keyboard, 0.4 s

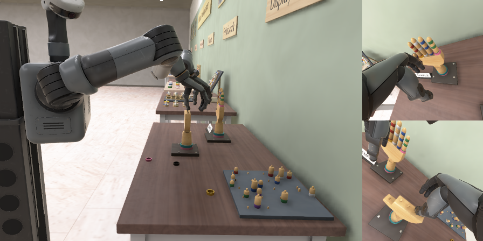R 65 208 1133, -1 100 2, 99 1 11, 37, tips 17 20 123, 26 74 124, 6 73 124, -15 74 121. L 111 214 1337, 0 100 -1, -81 0 -59, 67, tips 17 -4 123, 27 -88 124, 6 -88 125, -16 -88 121. Base. Camera 1156, 1 23 97, 100 -3 0

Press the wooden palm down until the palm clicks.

R> a1 f17 x1 thumb 0 1 1
